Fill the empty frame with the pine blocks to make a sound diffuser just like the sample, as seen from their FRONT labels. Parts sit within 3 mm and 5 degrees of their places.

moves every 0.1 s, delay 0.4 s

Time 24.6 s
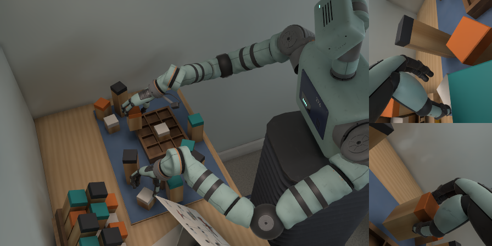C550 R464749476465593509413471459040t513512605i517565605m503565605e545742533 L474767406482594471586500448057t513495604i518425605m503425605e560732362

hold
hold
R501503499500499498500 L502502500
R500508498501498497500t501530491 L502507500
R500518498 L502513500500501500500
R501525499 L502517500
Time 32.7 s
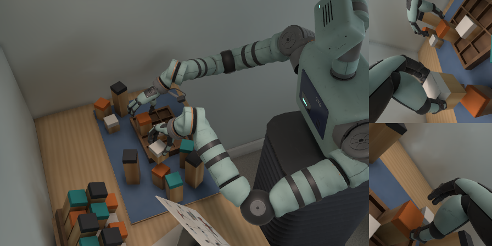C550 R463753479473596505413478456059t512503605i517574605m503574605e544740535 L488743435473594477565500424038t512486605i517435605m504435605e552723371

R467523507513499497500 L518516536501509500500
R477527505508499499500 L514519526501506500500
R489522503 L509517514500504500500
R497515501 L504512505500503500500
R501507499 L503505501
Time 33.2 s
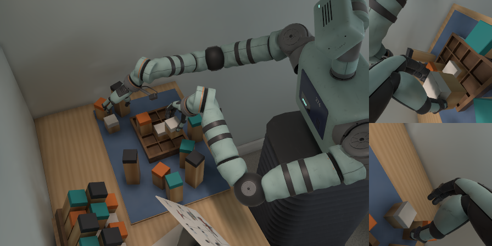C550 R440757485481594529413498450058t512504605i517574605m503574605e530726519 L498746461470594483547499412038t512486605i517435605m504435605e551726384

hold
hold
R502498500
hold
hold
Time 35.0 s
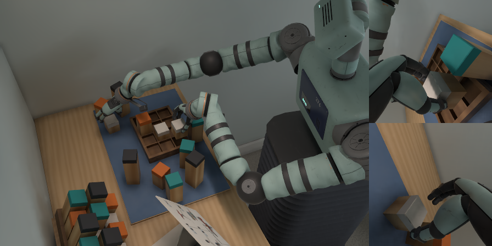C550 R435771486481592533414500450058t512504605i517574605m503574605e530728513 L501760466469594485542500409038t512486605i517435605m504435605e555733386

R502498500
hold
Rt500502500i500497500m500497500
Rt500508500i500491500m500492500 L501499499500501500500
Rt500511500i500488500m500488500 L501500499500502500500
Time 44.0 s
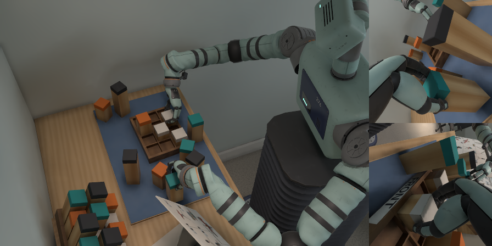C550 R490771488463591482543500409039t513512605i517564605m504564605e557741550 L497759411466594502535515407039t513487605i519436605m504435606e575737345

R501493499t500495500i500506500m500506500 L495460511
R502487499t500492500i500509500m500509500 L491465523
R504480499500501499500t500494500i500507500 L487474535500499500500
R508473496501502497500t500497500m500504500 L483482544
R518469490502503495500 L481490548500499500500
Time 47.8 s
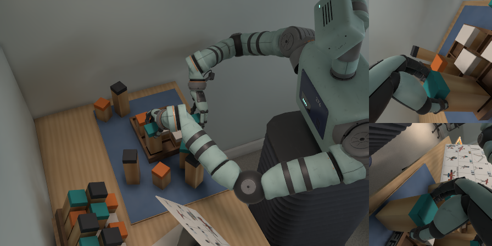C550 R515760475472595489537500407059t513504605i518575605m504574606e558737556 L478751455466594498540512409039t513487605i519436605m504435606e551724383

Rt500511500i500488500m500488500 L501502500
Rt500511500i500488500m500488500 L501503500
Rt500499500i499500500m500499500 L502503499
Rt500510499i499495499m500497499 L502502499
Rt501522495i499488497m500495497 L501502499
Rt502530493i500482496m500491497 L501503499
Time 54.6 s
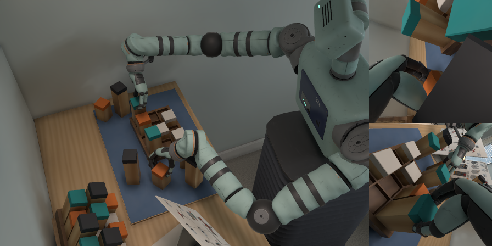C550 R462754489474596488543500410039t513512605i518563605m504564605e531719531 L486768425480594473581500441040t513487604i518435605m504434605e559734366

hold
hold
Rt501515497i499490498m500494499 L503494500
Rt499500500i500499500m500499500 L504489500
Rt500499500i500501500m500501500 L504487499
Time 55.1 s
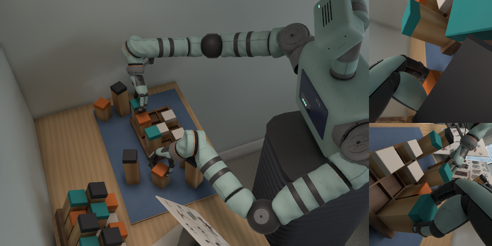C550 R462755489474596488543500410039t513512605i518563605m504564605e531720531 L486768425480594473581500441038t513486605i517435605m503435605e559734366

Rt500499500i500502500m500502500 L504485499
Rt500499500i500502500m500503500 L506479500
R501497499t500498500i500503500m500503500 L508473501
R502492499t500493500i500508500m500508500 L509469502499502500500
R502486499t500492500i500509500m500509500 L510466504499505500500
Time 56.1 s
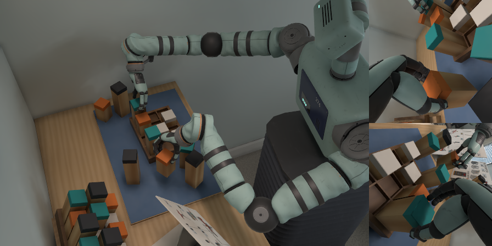C550 R462750489473596489540500408059t513503605i518574605m504575606e531718532 L491747428478594473577500436038t513486605i517435605m503435605e556726364

R494469506497518502500 L512481526500510500500
R492471508497518502500 L511487530501510500500
R490473510497518501500 L509492532501510500500
R488477512498518501500 L508498533500510500500e496502525
R486482513498519502500 L506503533500510500500
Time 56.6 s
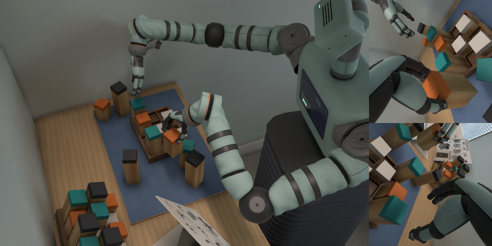C550 R460732492468595494509497400060t513503605i518575605m504576606e534713541 L497734439473594477564500423039t512486605i518435605m503435606e551719368

R484490515497519502500 L504507532500509500500
R483498517497518502500 L502510532500508500500
R484508516498518502500 L499512531501507501500e497496520
R486516514498518503500 L498514529501505501500e497494518
R490523510498518503500 L496514525
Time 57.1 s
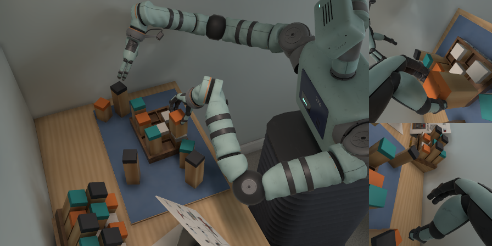C550 R451722499465594501474491404060t513503605i518575605m504576606e534708544 L500734458470594482549499413039t512486605i518435605m503435606e549719381

R493528506498518502500 L495513521500501500500
R496530504498516502500 L496510516
R498528502498514502500 L496508512
R500520500499510501500 L497506508
R501513499500506501500 L498503504
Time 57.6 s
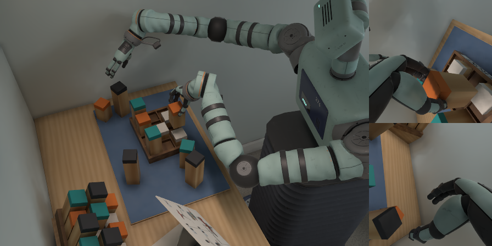C550 R444731506464593508446486417060t513503605i518575605m504576606e536712546 L498742472469594485542499409039t512486605i518435605m503435606e548718391

R502506499 L500500501
hold
R502497499500500500500
hold
R501498499 L501499499501500500500
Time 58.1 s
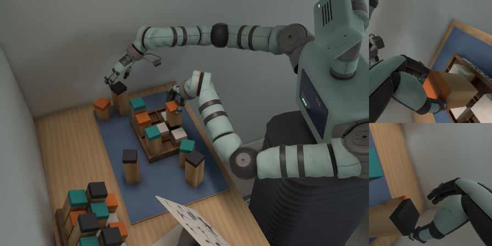C550 R443744508464592513431483429060t513503605i518575605m504576606e540720547 L496746478469594485542499409039t512486605i518435605m503435606e549718398

R501503499 L501504498
R501508499500500499500 L501510497501499501500
R501515499 L501518498
R501519499 L501523499
R501516500499501500500 L501520500
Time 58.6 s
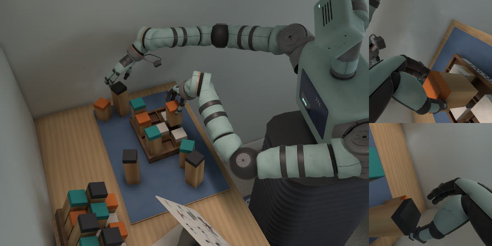C550 R443744508464592513431483429060t513503605i518575605m504576606e540720547 L496747478469594486542500409039t512486605i518435605m503435606e549719397

R502510500 L501513499
R502504499 L502505499
hold
hold
hold
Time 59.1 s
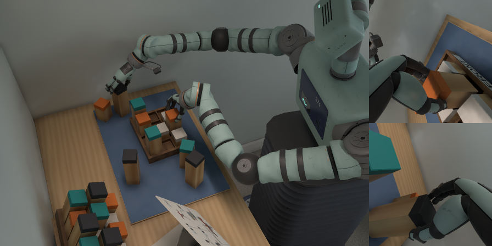C550 R442753508465593513430483430060t513503605i518575605m504576606e541724545 L495758477468594486543501410039t512486605i518435605m503435606e551725397

Rt500505500i500494500m500495500 L501499500
Rt500511500i500489500m500489500 L502501500500499500500t503471491m501512496
Rt500511500i500488500m500488500 L502502499
Rt499511500i500488500m500488500 L502502499
Rt499503500i499500500m500494500 L501502499
Rt500509499i499495499m500498499 L501502499
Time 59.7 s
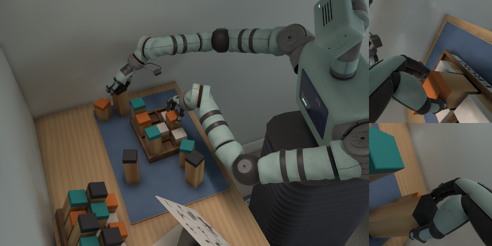C550 R442754507465593513430483430052t513506605i518570605m504572606e541724545 L495759477468594486543501410039t512486605i518435605m503435606e551725397

Rt502521496i499489497m500495497 L502502499
Rt502530492i500482495m500492496 L502502499
Rt502528493m500491497 L501503499
Rt502529492i499480495m500488497 L501503499
L502501500
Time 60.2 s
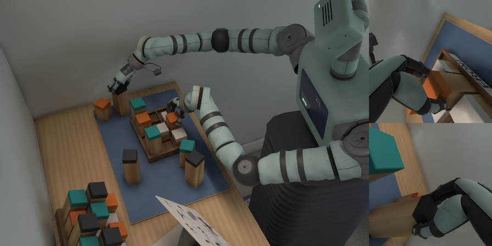C550 R442754507465593513430483430041t513511605i518564605m504565606e541724545 L495761477468594485543501410038t512486604i518435605m504435605e552726397

hold
L502499499
L501499499
hold
R502495499 Lt502485497i499510498m500506499
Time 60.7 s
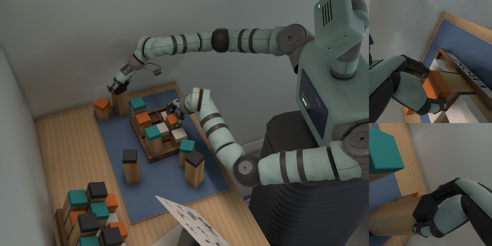C550 R442754507465593513430483430039t513512605i517564605m503564605e541724545 L495763477468594485543501410038t512486604i518435605m504435605e552727397

R502491499 Lt500499500i500500501m500501500
R501485499 Lt500501500i500499500m500499500
R501478499 Lt500501500i500498500m500498500
R502469499 Lt500501500i500498500m500498500
R502462499 Lt500502500i500497500m500497500
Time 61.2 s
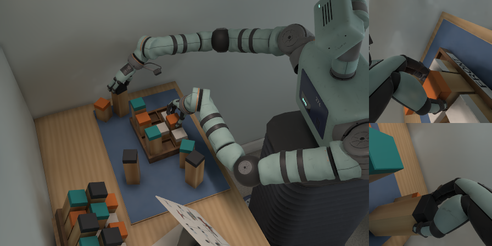C550 R443752508465593513430483430039t513512605i517564605m503564605e541724546 L495763477468594485543501410040t512488604i518435605m504435606e552727397

R503457497501501500500 L502496499t501509500i500492500m500492500
R504455494501503500500 L502491499i500492500m500491500
R508457490500505500500 L502483497501499500500t501506500m499494500
R513460483500506500500 L503475493501498500500t500502500
R517466477501506500500 L506471484501496500500
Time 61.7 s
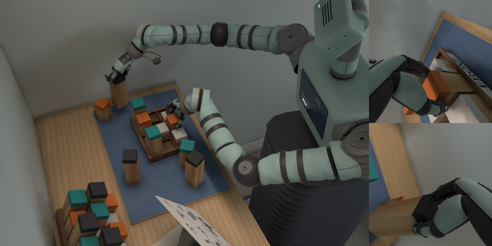C550 R443736507465593513430484430039t513512605i517563605m503564605e538716547 L495763477468594485543501410048t512491604i518431606m504430606e552727397

R521472471501506500500 L510472471502493501500
R524479467500507499500 L513476461503491501500
R526485464500507499500 L515481455504489500500
R526491464501507500500 L517486452504488500500
R526495464501507499500 L517490452504488500500
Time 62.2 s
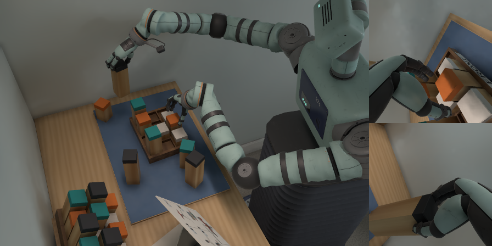C550 R450717498467593518423484438039t513512605i517563605m503564605e535707546 L498751471469594486549503413060t513497604i518425606m503424606e551725390

R526498464500507499500t501530492i500481496m500490498 L517492452504488500500
R526502465500506500500 L518494452503488500500
R523504469500505500500 L517496455503490500500
R519504475500504499500 L515498461502492500500
R514503481500503499500 L513499471501494500500
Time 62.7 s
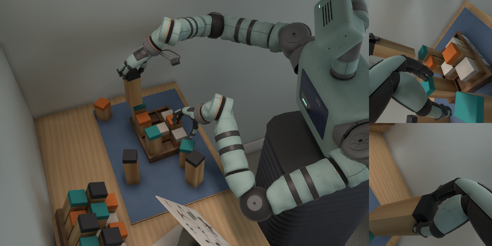C550 R464714479471593523415486449039t513512605i517563605m503564605e531704539 L506744446470595487566511426060t513497604i518425606m503424606e556729368

R509502488 L509500482
R506501494 L506500491500498500500
hold
hold
L501499500
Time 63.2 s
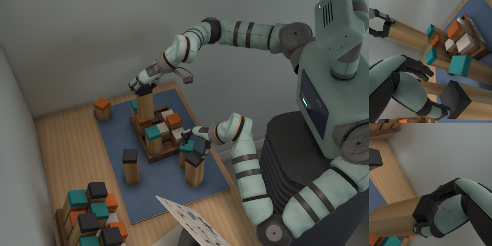C550 R472716467472593526412486455039t512512605i517564605m503564605e528704532 L513743428471595487575514435060t513497604i518425606m503424606e564731354

hold
hold
hold
hold
hold
R501502500499501500500 L501500501
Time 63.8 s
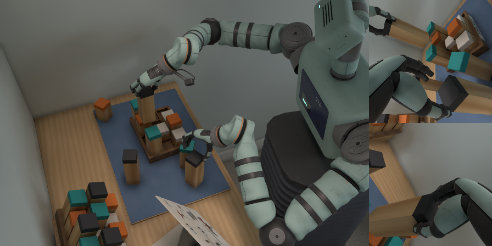C550 R473717466473593525412486455039t512512605i517564605m503564605e528705531 L514744427472595487576514436060t513497604i518425606m503424606e565732352

R501507500498501500500 L501502501
R501517499498501500500 L501506501500501500500
R501527500 L501508501
R502536500 L501511500
R502539500 L501513500
R502534499 L501511500
R502527499 L501508500
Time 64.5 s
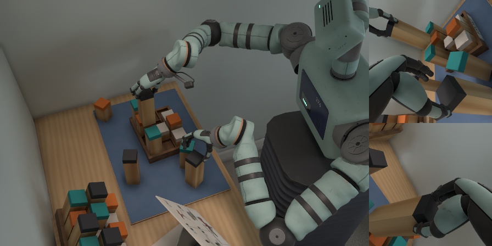C550 R473723466473593524411486457039t512512605i517564605m503564605e529710533 L514746427472595487575514436060t513497604i518425606m503424606e566733352

R502518500 L502506499
R501510500 L502503500
R501504500 L501501500
hold
hold
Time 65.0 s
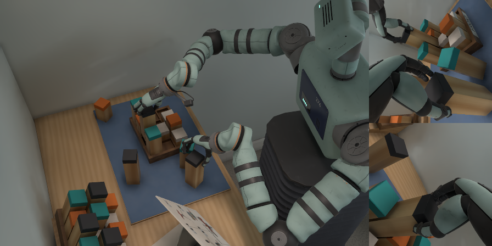C550 R473742466473593524411486457039t512512605i517564605m503564605e532719534 L514753427472595487575514436060t513497604i518425606m503424606e569737352

hold
hold
hold
R501497500
hold
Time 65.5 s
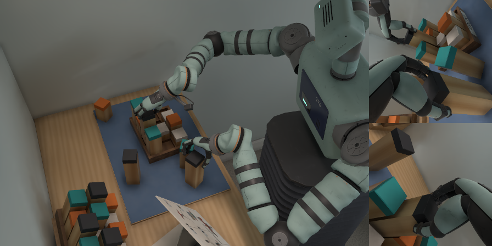C550 R473744466473593524411486457039t512512605i517564605m503564605e533720534 L514754427472595487575514436060t513497604i518425606m503424606e569737352

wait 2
Lt500494500i500504500m500505500
R502500499500499500500 Lt500488500i500510500m500511500
R502502499 Lt500488500i500510500m500512500
R501503500 Lt500489500i500510500m500512500
R501502500 Lt500497500i500505500m500501500
R502502500 Lt501490499i499505499m500503499
R502503500 Lt501479496i499511498m500506498
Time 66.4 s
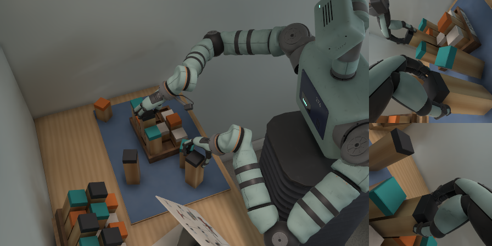C550 R473745466473593523411486456039t512512605i517564605m503564605e533720534 L514754427472595487575514436047t513491605i518430606m503431606e569737352

R501503499 Lt502471493i499516496m501510497
R501502499
R501502500 Lt502471491i500520495m501513496
R501501500
Li499519496
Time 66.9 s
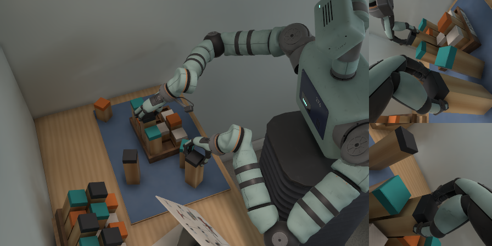C550 R473747466473593523411486456039t512512605i517564605m503564605e533722534 L514754427472595487575514436040t513487605i517435606m503434606e569737352

Lm500512497
hold
hold
Rt501515497i500490498m500495499 L501494500
Rt501500500i500499500m500499500 L501490500
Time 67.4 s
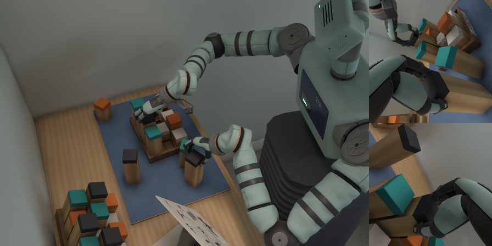C550 R473749466473594523411486456039t512512605i517564605m503565605e533722534 L514754427472595487575514436039t513487604i518435605m504435605e569737352

Rt500499500i500501500m500501500 L501486500
Rt500499500i500502500m500502500 L502482500
Rt500499500i500503500m500503500 L502476500
R502497500t500499500i500503500m500503500 L501470500
R502492500t500493500i500508500m500508500 L501466500
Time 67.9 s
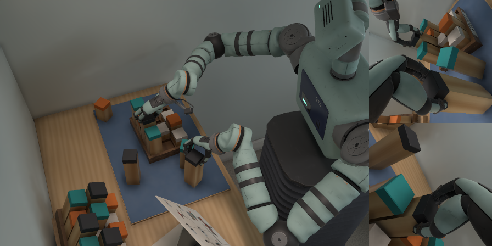C550 R473749466473593523411486456042t512510605i517564605m503565606e533722534 L514751427472595487575514436039t513487604i517435605m504435605e568735352

R501485500t500492500i500510500m500510500 L502463500
R499473502498503501500t500494500m500508500 L502462500
R494463506496506502500 L501463500
R484461514494509502500 L499464502500502500500
R473464522492512503500 L497467506500505500500
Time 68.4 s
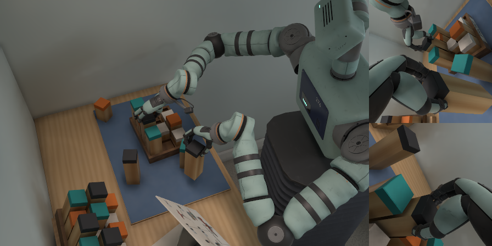C550 R473747466473593523411486456052t512506605i517570606m503571606e533721534 L514737427472595487575514436039t513487604i517435605m504435605e561725352

R466471528491515504500 L493471512500507500500
R463481530490516504500 L489474517500508500500
R462490530489516505500 L485477522500509500500
R463497530490516505500 L483481525499511500500e488495527
R465505530490516505500 L482485527499511500500
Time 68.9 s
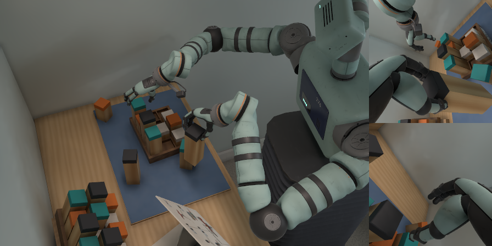C550 R463729473473595517406478473063t512502605i517576605m503577606e531713535 L513718429471595488572514432039t513487604i517435605m504435605e555712355

R466511528490516505500 L482489528500511500500
R468520526490516505500 L481492529500511501500
R471527524490516505500 L481494528500511501500
R475536520490516505500 L482496526500509501500
R480543516490515505500 L484498524501507501500
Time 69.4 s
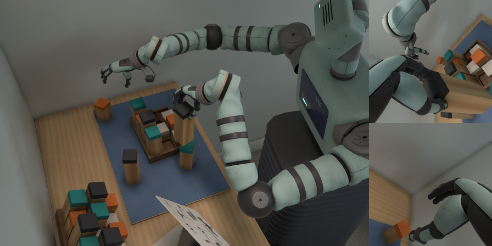C550 R442727489470595507405470507063t512502605i517576605m503577606e530713533 L503709442471595492558511419039t513487604i517435605m504435605e548707369

R488544511492513504500 L488500519501506501500
R494540506494511503500 L491502514500504501500
R498529502496507502500 L495502508500502501500
R501518500498504502500 L498502504500501500500
R503508499
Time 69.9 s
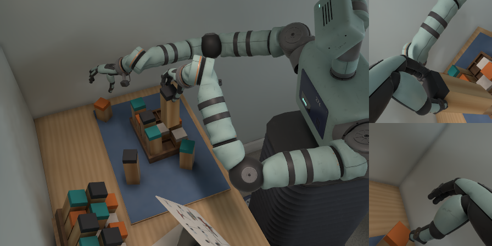C550 R427746500464593498414468540063t512502605i517577605m503577606e530721526 L492707457470595498543511411039t513487604i517435605m504435605e545704383

hold
R502498499 Lt501471492i500519495m500512497
hold
hold
hold
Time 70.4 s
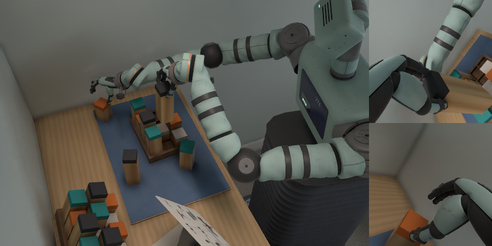C550 R426758501461592496419468550063t512502605i517577605m503577606e531724522 L489709461470595498540511409039t513487604i517435605m504435605e545704386

hold
hold
hold
R503500499 L502504499501500500500
R503502499 L503512499
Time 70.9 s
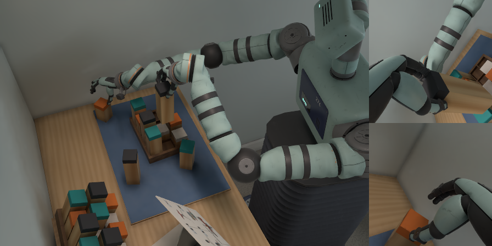C550 R426758501461592496419468550063t512502605i517577605m503577606e530724522 L489709461470595498540511409039t512487604i518436605m503435605e545704386

R502505499 L502524498501500500500
R502509499500500499500 L501536498
R502513499 L502546499
R502514499e498501494 L502550500
R502512500 L502544500e507522494
R502508500 L502535499e506515494
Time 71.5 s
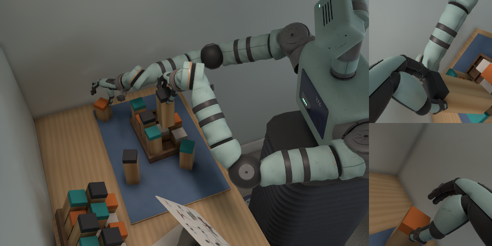C550 R426761501462592496419468550063t512502605i517577605m503577606e531725522 L490718461470595499541512409039t512487604i518436605m503435605e546709385

R502505499 L502523499e505512498
R502503499 L502513499e504508500
L501505499
hold
hold
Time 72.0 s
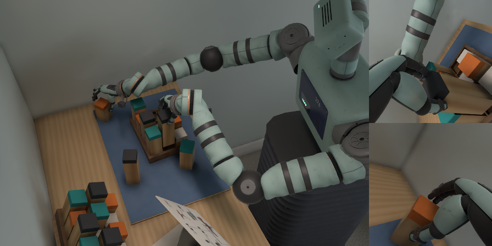C550 R426769501462593496419469550063t512502605i517577605m503577606e531727520 L490742461470595499541512409039t512487604i518436605m503435605e551724382

hold
Rt500505500i500495500m501495500 L502498500
Rt500510500i500490500m501489500 L502500500
Rt500511500i500489500m500488500 L502501499
Rt500511500i500489500m500488500 L501502499
Rt500510500i500490500m500494500 L501502499
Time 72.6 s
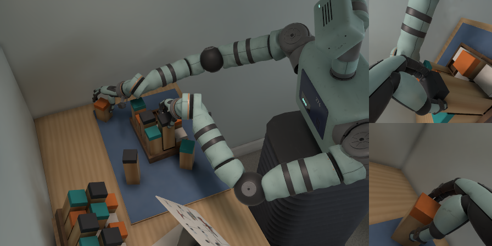C550 R426769501462593496419469550061t512502605i517576605m503576606e531727520 L490744461470595499540512409039t512487604i518436605m503435605e551725382

Rt501505499i500497499m500499499 L502502500
Rt501516497i500492498m500496498 L502502500
Rt502527494i500485496m500492497 L501502499
Rt502528493i500483496m500491497 L501502499
Rt502529493i500480496m500488498 L502502499
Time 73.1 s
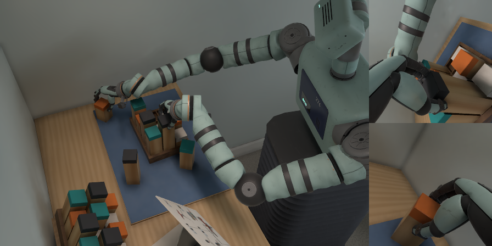C550 R426769501462593496419469550043t512510605i517565606m503565606e531727520 L490746461470595499540512409039t512487604i518436605m503435605e552726382

Rm500488498 L502502499
Ri499481496
Rt502530492
hold
Lt503470492i500518496
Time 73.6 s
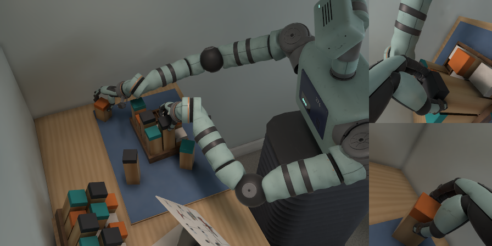C550 R426769501462593496419469550041t513512604i518565605m503565605e531727520 L490749461470595499540512409039t512487604i518436605m503435605e552727382

hold
R502498499e502508492
Re504513488
Re504512487
Re503510486
Re502508487
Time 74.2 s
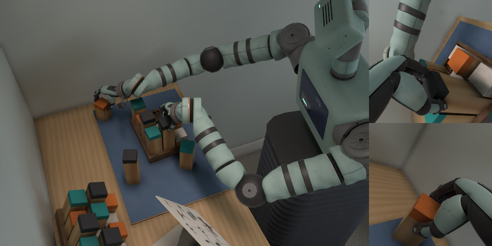C550 R426769501462593496419469550040t512511605i517564605m503564606e531727520 L490749461470595499540512409039t512487604i518436605m503435605e552727382

hold
hold
Lt504470491i499517496
hold
hold
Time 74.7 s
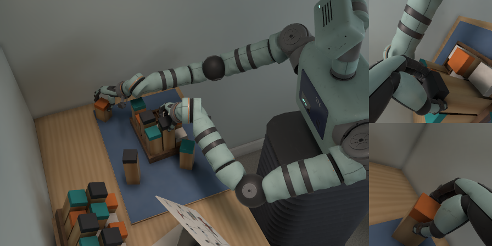C550 R426769501462593496419469550040t512512605i517564605m503564606e533734514 L490749461470595499540512409039t512487604i519436605m503435605e552728382

R504494502500499500500 Lt502483497i500510498m500506499
R508489503500497500500 Lt500499500i500501500m500501500
R514482505500495500500 Lt499501500i500499500m500499500
R519475508500492500500 Lt499502500i500499500m500499500
R526470509500488500500 Lt500501500i500498500m500498500
